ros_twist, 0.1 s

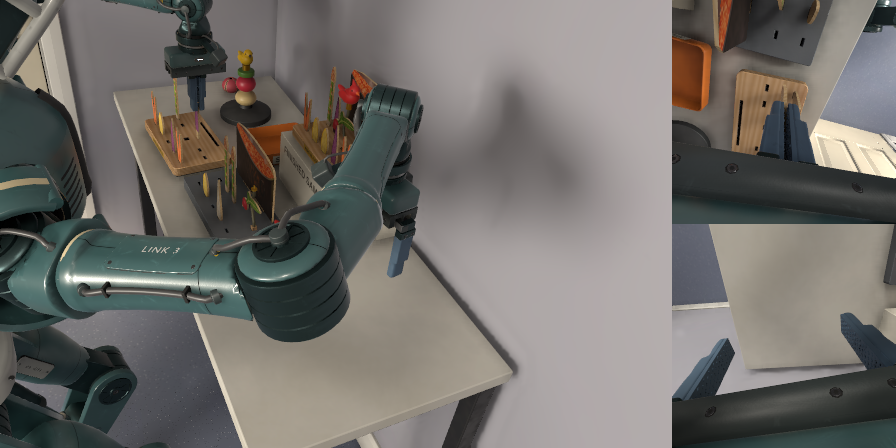R 468 -293 240, 0 0 -100, 0 100 0, 110. L 459 287 186, -1 0 -100, -100 9 1, 3. Base. Camera 15 -776 783, 49 61 -62, 82 -56 10

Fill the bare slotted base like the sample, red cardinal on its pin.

right_twist: {linear: {x: 0.000, y: 0.000, z: 0.000}, angular: {x: 0.00, y: 0.00, z: 0.00}}
right_gripper: {position: 0.110}
left_twist: {linear: {x: 0.035, y: 0.236, z: -0.030}, angular: {x: 0.00, y: 0.00, z: 0.00}}
left_gripper: {position: 0.000}
cmd_vel: {linear: {x: 0.000, y: 0.000}, angular: {z: 0.00}}
